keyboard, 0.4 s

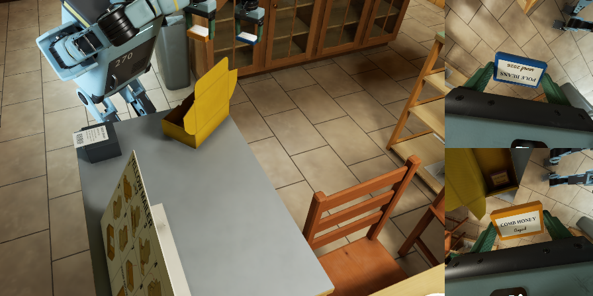R -84 639 1196, -1 100 0, -83 -1 56, 84. L 101 746 1361, 0 100 0, -83 0 55, 90. Base. Camera 946, -1 72 69, 100 1 0

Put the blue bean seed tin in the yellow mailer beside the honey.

R> x3 L> x4 B 9 -18 0.7
